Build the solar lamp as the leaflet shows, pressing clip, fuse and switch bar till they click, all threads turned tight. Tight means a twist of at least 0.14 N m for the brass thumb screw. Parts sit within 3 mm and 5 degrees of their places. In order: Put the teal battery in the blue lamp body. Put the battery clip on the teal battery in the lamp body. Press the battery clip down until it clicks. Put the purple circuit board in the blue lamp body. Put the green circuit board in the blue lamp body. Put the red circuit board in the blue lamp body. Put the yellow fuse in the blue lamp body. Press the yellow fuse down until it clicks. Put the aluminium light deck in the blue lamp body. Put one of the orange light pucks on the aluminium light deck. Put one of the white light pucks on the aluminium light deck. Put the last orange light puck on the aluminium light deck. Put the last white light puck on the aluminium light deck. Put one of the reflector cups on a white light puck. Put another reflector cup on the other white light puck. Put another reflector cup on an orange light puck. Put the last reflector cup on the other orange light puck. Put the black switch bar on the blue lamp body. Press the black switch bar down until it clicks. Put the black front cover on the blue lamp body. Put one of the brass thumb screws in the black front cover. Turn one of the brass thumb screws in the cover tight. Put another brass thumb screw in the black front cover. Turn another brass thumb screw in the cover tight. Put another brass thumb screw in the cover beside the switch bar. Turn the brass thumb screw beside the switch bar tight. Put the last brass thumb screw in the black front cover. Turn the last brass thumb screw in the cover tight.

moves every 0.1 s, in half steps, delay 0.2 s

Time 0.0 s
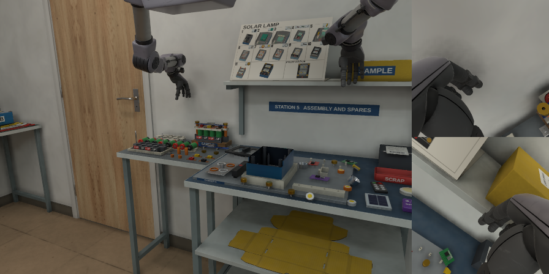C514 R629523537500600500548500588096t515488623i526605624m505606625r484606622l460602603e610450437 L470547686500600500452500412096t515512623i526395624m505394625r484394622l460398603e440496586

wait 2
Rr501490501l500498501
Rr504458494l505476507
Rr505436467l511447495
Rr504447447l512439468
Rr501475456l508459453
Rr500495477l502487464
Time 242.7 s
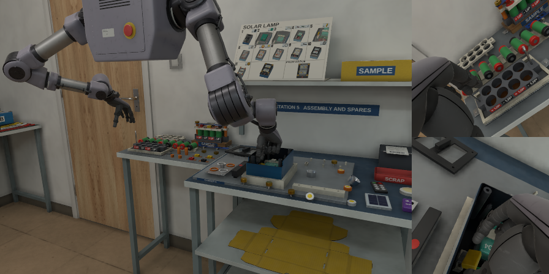C514 R553593535478597491556520580020t515522625i523571625m505544574r489540566l473537559e511531449 L401569621500600500450500413096t515512623i526395624m505394625r484394622l460398603e324500554

R501498503468488484500
R501498503467488486500
R500500504469490487500
R500500504477492489500
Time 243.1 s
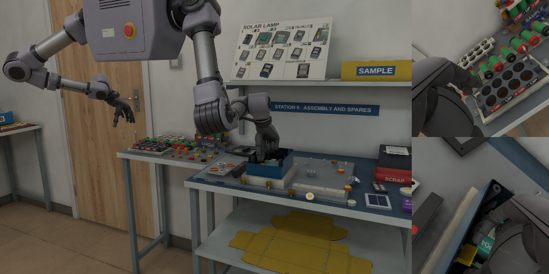C514 R553592534490594468553532578020t515522625i523571625m505544574r489540566l473537559e501541465 L401569621500600500450500413096t515512623i526395624m505394625r484394622l460398603e324500554

hold
R501500498496498498500
hold
Rt500499500i500501501
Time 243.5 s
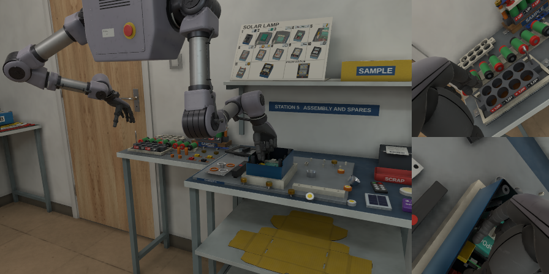C514 R553592535497590456552539576020t515522625i523571625m505544574r489540566l473537559e496544473 L401569621500600500450500413096t515512623i526395624m505394625r484394622l460398603e324500554

R498504504499500502500t500498500
R499510506497498505500i500501500
R500514509498498508500
R502514510498498508500
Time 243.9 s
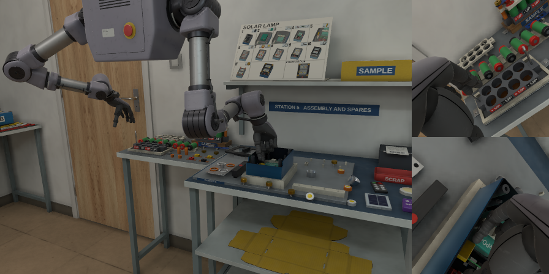C514 R553593535496589455551540576022t515521625i523572626m505544574r489540566l473537559e496544474 L401569621500600500450500413096t515512623i526395624m505394625r484394622l460398603e324500554

R501510507
hold
hold
hold
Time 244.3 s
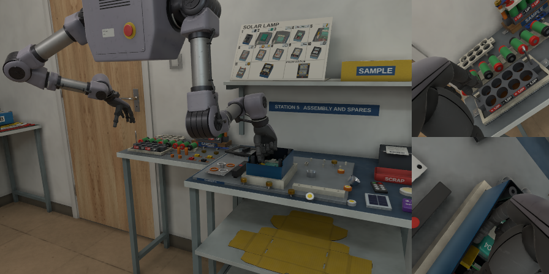C514 R553595536493588454548543576023t515520625i523572625m505544574r489540566l473537559e498544476 L401569621500600500450500413096t515512623i526395624m505394625r484394622l460398603e324500554

hold
R498502499
R499506497
R499508497
R501506498
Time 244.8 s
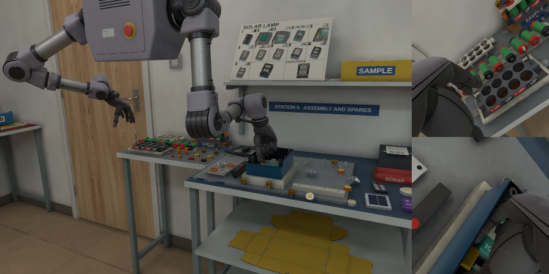C514 R553595536493589454548543576023t515520625i523572625m505544574r489540566l473537559e498544475 L401569621500600500450500413096t515512623i526395624m505394625r484394622l460398603e324500554

R500506500
R500506500
R498506499i500501500
R498504499
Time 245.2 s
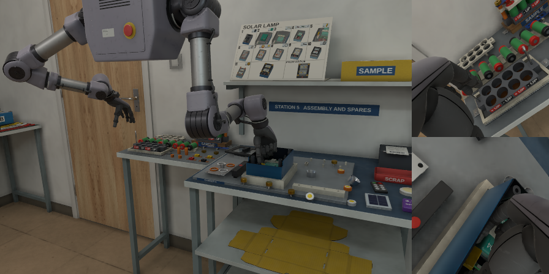C514 R553597536493589454548543576023t515520625i523572625m505544574r489540566l473537559e498544475 L401569621500600500450500413096t515512623i526395624m505394625r484394622l460398603e324500554

R500504500
hold
hold
hold
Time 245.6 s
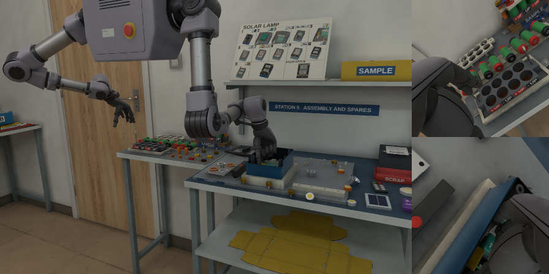C514 R553598536493589454548543576023t515520625i523573625m505544574r489540566l473537559e497544475 L401569621500600500450500413096t515512623i526395624m505394625r484394622l460398603e324500554

hold
R499502497
R499504497
R499504497
R500504500
hold
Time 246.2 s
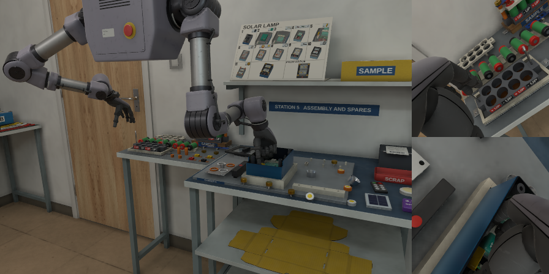C514 R553598536493589454548543576023t515520625i523573625m505544574r489540566l473537559e497544475 L401569621500600500450500413096t515512623i526395624m505394625r484394622l460398603e324500554

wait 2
Rt500503500i500498500
Rt500506500i499495500
hold
Rt500505500i500495500
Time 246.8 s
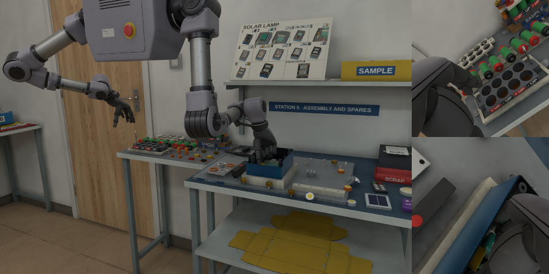C514 R553598536493589454548543576021t515522625i523572625m505544574r489540566l473537559e497544475 L401569621500600500450500413096t515512623i526395624m505394625r484394622l460398603e324500554

Rt500500499i499495500
Rt501504499i500497499
Rt501508498i500494498m500500497r500500497l500501498
Rl500500497
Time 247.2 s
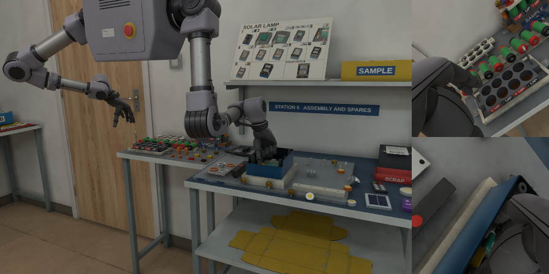C514 R553598536493589454548543576016t515524625i522568626m505544574r489540566l473537559e497544475 L401569621500600500450500413096t515512623i526395624m505394625r484394622l460398603e324500554

Ri500494499m500500497r500500497
Rm500500497r500500497l500500498
R500500500m500500497r500500497l500500498
Rm500500497l500500498
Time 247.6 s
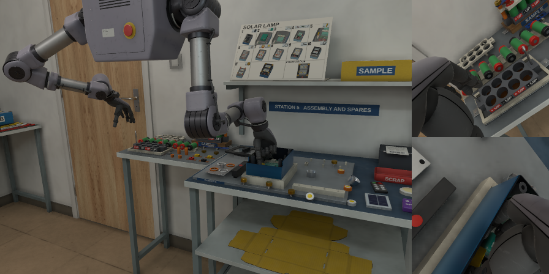C514 R553598536493589454548543576015t515526624i522567625m505544571r489540563l473537556e497544475 L401569621500600500450500413096t515512623i526395624m505394625r484394622l460398603e324500554

Rm500500497r500500497l500500498
Rt501509498i499492498m500500497l500501498
R500496500t501510498i499491498m500500497r500501498
R500492500t502511498m500500497r500501498l500501498
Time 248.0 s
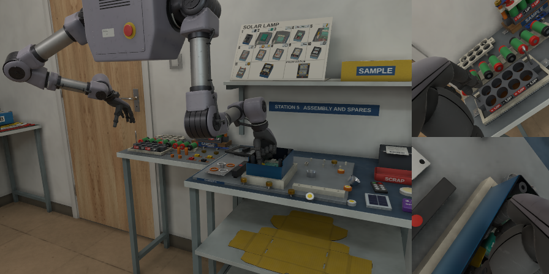C514 R553598536493589454548543576015t515526624i522567626m505544567r489540559l473537554e497544475 L401569621500600500450500413096t515512623i526395624m505394625r484394622l460398603e324500554

R500488500i499491497m500501498
R500488500i499490497m500501498r500501498l500501499
R500486500
R501484498
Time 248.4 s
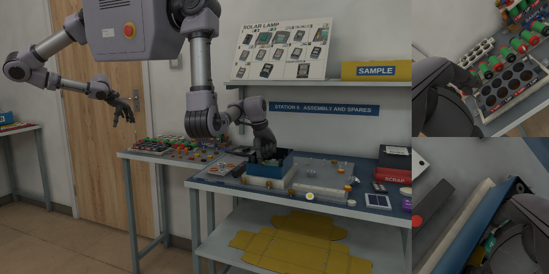C514 R553597536493589454548543576014t514527624i522567625m505544563r488541557l473539552e497544475 L401569621500600500450500413096t515512623i526395624m505394625r484394622l460398603e324500554

R503482499r500501499l500501499
R503484499
R503488499
hold
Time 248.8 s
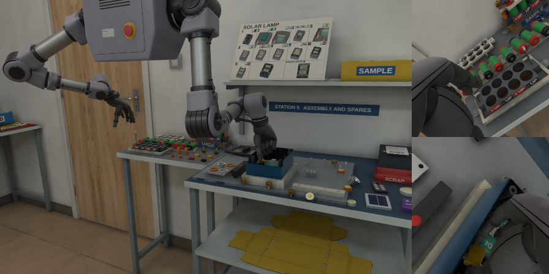C514 R553593535493589454548543576014t514527624i522567625m505545563r488542556l472540551e498544474 L401569621500600500450500413096t515512623i526395624m505394625r484394622l460398603e324500554

hold
hold
R508480502502506501500
R519462503506516501500
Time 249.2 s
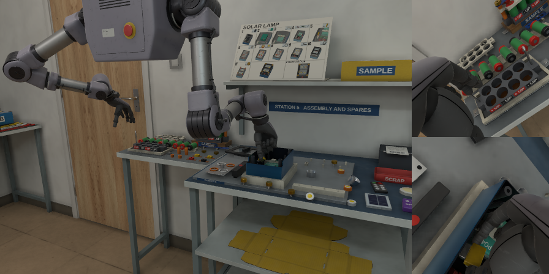C514 R553592535493589454548543576014t514527624i522567625m505545563r488543555l472540551e499544474 L401569621500600500450500413096t515512623i526395624m505394625r484394622l460398603e324500554

R534462503511526501500
R541476502513530502500
R546482502514534503500
R546484502516534503500
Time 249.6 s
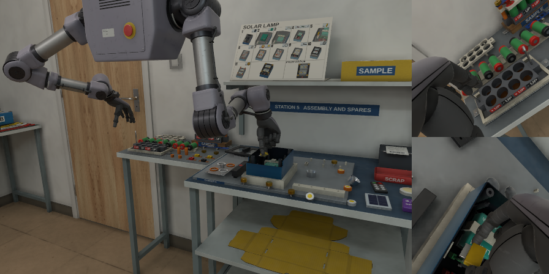C514 R558587536487591460558540571014t514527624i522567625m505545563r488543555l472540551e509542470 L401569621500600500450500413096t515512623i526395624m505394625r484394622l460398603e324500554

R546484502517536502500
R546484502515536501500
R543484503515536501500
R543484503516534499500
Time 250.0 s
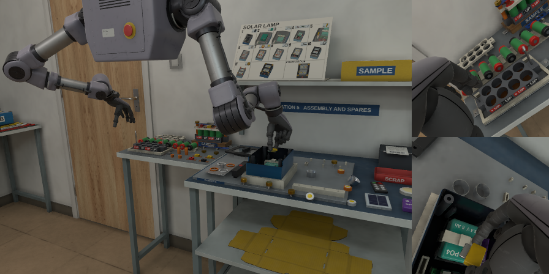C514 R567583537477594475574533559014t514527624i522567625m505545563r488543555l472540551e523536462 L401569621500600500450500413096t515512623i526395624m505394625r484394622l460398603e324499554

R544486501514534498500t504510498
R544490501515534496500
R543496503513536495500
R541502502514536494500
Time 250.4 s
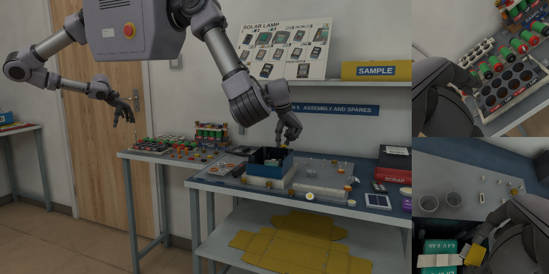C514 R576580538473596491586528542014t515527624i522567625m505545563r488543555l472540551e532529457 L401569621500600500450500413096t515512623i526395624m505394625r484394622l460398603e324500554

R540504504514534494500
R541508502512534493500
R541508502513534491500
R541510502513536491500
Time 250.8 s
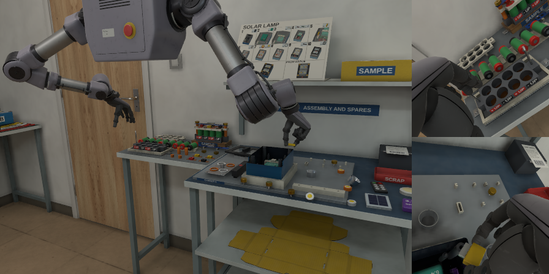C514 R585580540477597507595521522014t516527624i522567625m505545563r488543555l472540551e534528457 L401569621500600500450500413096t515512623i526395624m505394625r484394622l460398603e324500554

R541520502512536490500
R540530504510536489500
R538546505511536487500t501510498
R539558506509536486500
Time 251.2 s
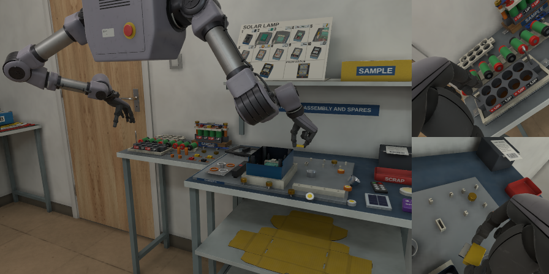C514 R594584541486597520599514498014t516527624i522567625m505545563r488543555l472540551e531532462 L401569621500600500450500413096t515512623i526395624m505394625r484394622l460398603e324500554

R540564504509536486500
R539564506508534488500
R538564505508534488500
R533560505508532488500
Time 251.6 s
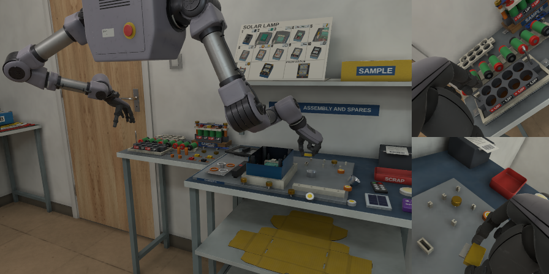C514 R603595542501596529596507474014t515527624i522567625m505545563r488543555l472540551e526539473 L401569621500600500450500413096t515512623i526395624m505394625r484394622l460398603e324500554

R521538503504520491500
hold
R501502498
hold
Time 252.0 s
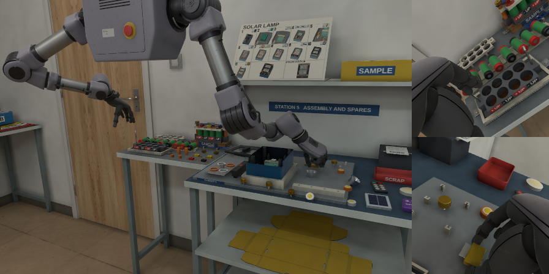C514 R609605543512594532591503458014t515527624i522567625m505545563r488543555l472540551e524542481 L401569621500600500450500413096t515512623i526395624m505394625r484394622l460398603e324500554

hold
R501504498498498499500
R501506498496496498500
R501510498
